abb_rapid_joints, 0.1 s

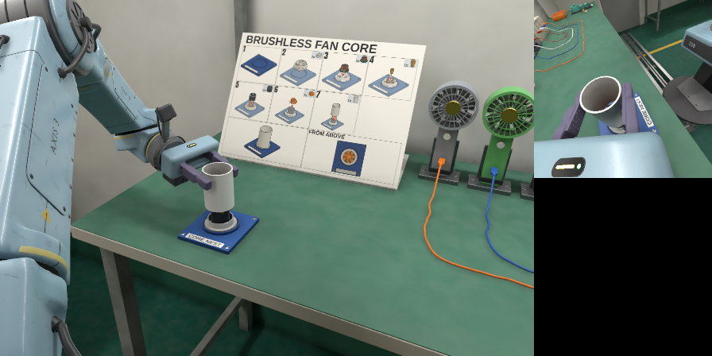R joints -42 58 -15 79 -86 134 -86, 521 159 104, -26 -94 -21, -97 26 1, 49. Torso joints 429. Camera 23 -191 421, 80 39 -46, 44 -90 0
MoveAbsJ [-42.1,57.7,-14.7,79.1,-86.4,133.8,-86.2], vmax, fine, tool0;
g_MoveTo 49.1;
Set_torso [429.3];

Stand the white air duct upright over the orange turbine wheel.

MoveAbsJ [-41.5,58.8,-13.8,79.1,-85.5,132.7,-84.2], vmax, fine, tool0;
g_MoveTo 45.2;
